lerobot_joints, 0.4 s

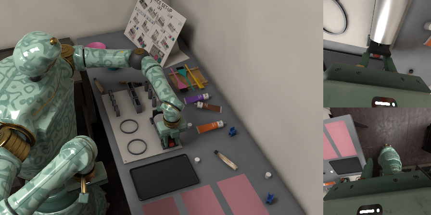R joints 132 72 -91 118 -123 143 -129, 383 -344 262, 0 0 -100, -84 -54 0, 25. L joints 99 17 -96 76 -120 101 147, 566 78 48, 0 0 -100, 87 49 0, 36. Torso joints 272. Base. Camera 674 -835 1160, -12 70 -70, 99 17 0
{"right_j1.pos": 131.7, "right_j2.pos": 71.9, "right_j3.pos": -91.2, "right_j4.pos": 117.7, "right_j5.pos": -123.5, "right_j6.pos": 143.4, "right_j7.pos": -129.4, "right_grip.pos": 23, "left_j1.pos": 99.5, "left_j2.pos": 17.4, "left_j3.pos": -96.1, "left_j4.pos": 76.0, "left_j5.pos": -120.4, "left_j6.pos": 100.5, "left_j7.pos": 146.6, "left_grip.pos": 32, "t1.pos": 271.9, "forward.pos": 0.0, "left.pos": 0.0, "turn_left.pos": 0.0}

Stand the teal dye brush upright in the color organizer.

{"right_j1.pos": 131.7, "right_j2.pos": 71.9, "right_j3.pos": -91.2, "right_j4.pos": 117.7, "right_j5.pos": -123.5, "right_j6.pos": 143.4, "right_j7.pos": -129.4, "right_grip.pos": 23, "left_j1.pos": 104.2, "left_j2.pos": 16.0, "left_j3.pos": -95.4, "left_j4.pos": 74.3, "left_j5.pos": -118.4, "left_j6.pos": 104.9, "left_j7.pos": 144.0, "left_grip.pos": 32, "t1.pos": 272.0, "forward.pos": 0.0, "left.pos": 0.0, "turn_left.pos": 0.0}
